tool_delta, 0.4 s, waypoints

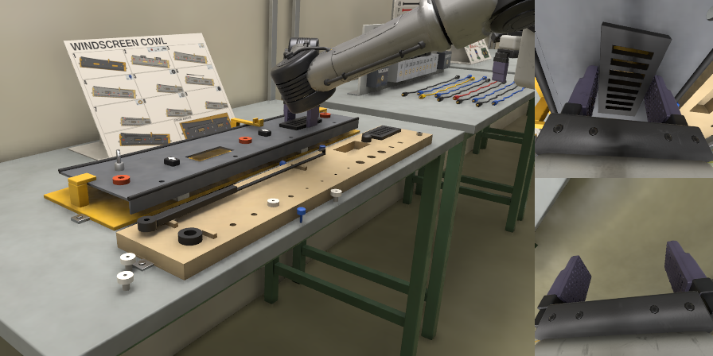R 660 191 1345, 0 100 0, 93 0 38, 94. L 93 306 1290, 0 100 0, 78 0 -62, 59. Base. Camera 344, 1 34 94, 100 -2 0

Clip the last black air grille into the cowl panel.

R500500500 L500500498500500500512 B500500500
